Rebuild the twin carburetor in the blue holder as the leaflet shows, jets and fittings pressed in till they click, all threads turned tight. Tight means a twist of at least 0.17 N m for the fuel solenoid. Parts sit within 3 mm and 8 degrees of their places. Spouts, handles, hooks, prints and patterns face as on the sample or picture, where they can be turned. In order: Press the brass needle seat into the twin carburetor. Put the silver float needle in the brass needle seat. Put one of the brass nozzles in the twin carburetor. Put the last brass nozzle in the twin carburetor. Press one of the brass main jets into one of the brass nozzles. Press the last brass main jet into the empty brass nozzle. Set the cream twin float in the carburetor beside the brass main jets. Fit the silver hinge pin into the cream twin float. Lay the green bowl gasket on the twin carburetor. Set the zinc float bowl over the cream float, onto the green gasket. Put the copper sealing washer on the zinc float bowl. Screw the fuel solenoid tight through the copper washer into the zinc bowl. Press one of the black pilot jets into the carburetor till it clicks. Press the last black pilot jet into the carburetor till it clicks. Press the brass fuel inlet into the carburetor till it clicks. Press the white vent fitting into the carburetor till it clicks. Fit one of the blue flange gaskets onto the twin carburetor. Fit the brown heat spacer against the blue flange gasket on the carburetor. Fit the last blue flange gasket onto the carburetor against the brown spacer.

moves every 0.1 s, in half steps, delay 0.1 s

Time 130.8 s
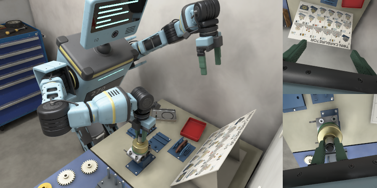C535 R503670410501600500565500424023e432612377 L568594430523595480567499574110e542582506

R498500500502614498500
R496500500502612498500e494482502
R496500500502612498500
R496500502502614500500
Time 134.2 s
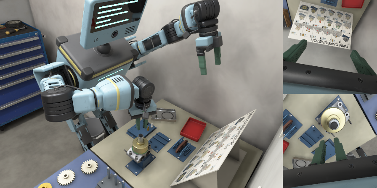C535 R504667425500600502405500468022e441603384 L568594430523595480567499574110e542582506

R509566592504520500500
R507566590506520500500
R509564590506518500500
R509564590504518500500
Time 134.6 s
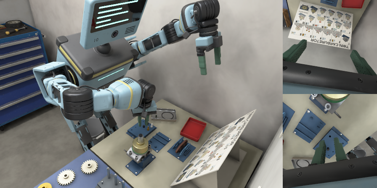C535 R506681445499600506402500482022e454608391 L568594430523595480567499574110e542582506

R508564586504518500500
R508560574504516500500
R504552546
R501542520502504500500e519518517
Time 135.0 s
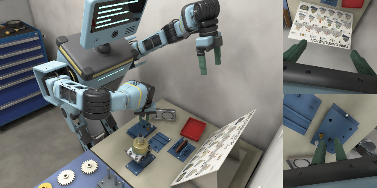C535 R507694462499600508400500494022e465615399 L568594430523595480567499574110e542582506

R500524506
hold
hold
hold
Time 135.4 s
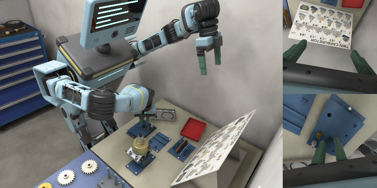C535 R507698464500600509400500495022e465616400 L568594430523595480567499574110e542582506

R500516500
R500532500502500500478
R500526500
hold
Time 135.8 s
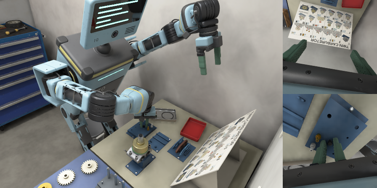C535 R507703464500600510400500495012e466618400 L568594430523595480567499574110e542582506

hold
hold
hold
R500480500
R500458496
